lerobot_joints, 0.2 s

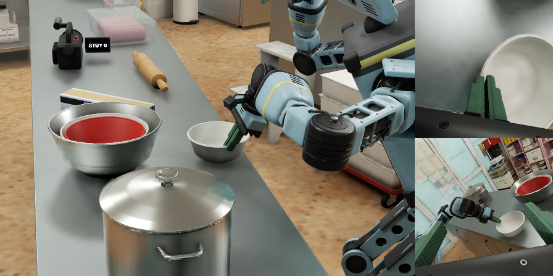R joints 83 40 4 132 -77 72 27, 386 -168 371, 35 94 -7, 88 -35 -32, 110. L joints 119 65 -83 132 -108 82 100, 474 256 73, 45 -6 -89, 46 -84 29, 2. Torso joints 389. Camera 280 1851 797, 14 -90 -40, -99 -16 1
{"right_j1.pos": 82.6, "right_j2.pos": 40.3, "right_j3.pos": 3.6, "right_j4.pos": 131.7, "right_j5.pos": -77.3, "right_j6.pos": 72.3, "right_j7.pos": 27.0, "right_grip.pos": 100, "left_j1.pos": 118.8, "left_j2.pos": 64.5, "left_j3.pos": -82.8, "left_j4.pos": 132.0, "left_j5.pos": -108.1, "left_j6.pos": 82.0, "left_j7.pos": 99.9, "left_grip.pos": 2, "t1.pos": 389.2}

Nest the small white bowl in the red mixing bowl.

{"right_j1.pos": 82.5, "right_j2.pos": 40.3, "right_j3.pos": 3.6, "right_j4.pos": 131.7, "right_j5.pos": -77.2, "right_j6.pos": 72.3, "right_j7.pos": 27.0, "right_grip.pos": 100, "left_j1.pos": 120.4, "left_j2.pos": 64.2, "left_j3.pos": -81.2, "left_j4.pos": 131.5, "left_j5.pos": -105.5, "left_j6.pos": 83.7, "left_j7.pos": 99.3, "left_grip.pos": 0, "t1.pos": 389.2}
